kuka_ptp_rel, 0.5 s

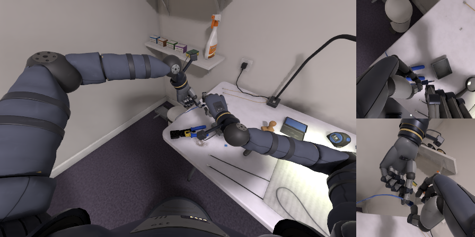R joints 53 50 -72 133 -13 -64 72, 536 -102 946, 70 12 -70, 66 27 71, 9, tips 17 29 107, 18 64 108, 6 43 74, -10 40 66, -21 39 59. L joints 101 18 -105 84 -69 56 -78, 539 -77 936, -40 -70 -59, -64 -25 73, 0, tips 17 -41 124, 18 -54 126, 6 -45 62, -10 -43 56, -22 -42 51. Torso joints 615. Base. Head 2 50. Camera 127 3 1323, 65 3 -76, 4 -100 0

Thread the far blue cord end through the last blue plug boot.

R: PTP_REL {A1 10.39, A2 3.74, A3 4.30, A4 -2.92, A5 33.42, A6 -0.94, A7 -3.60}
R: GRIP(9.9)
L: PTP_REL {A1 0.06, A2 0.01, A3 0.04, A4 -0.02, A5 0.06, A6 0.07, A7 -0.02}
